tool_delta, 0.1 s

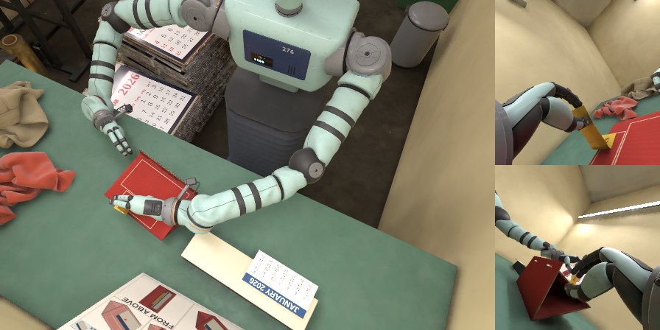R -317 821 439, 56 41 -71, 14 -90 -41, 20, tips 13 24 103, 18 55 105, 3 59 105. L -280 768 269, -74 62 27, 67 72 18, 24, tips 12 -27 105, 18 -63 104, 9 -66 105. Base. Camera 904, 2 90 44, 100 -2 0

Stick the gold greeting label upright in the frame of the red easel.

R495507520499499501508t500495501i500504501m500502501 L500500500500500500501t500500500i498498500m502501500 B500500500
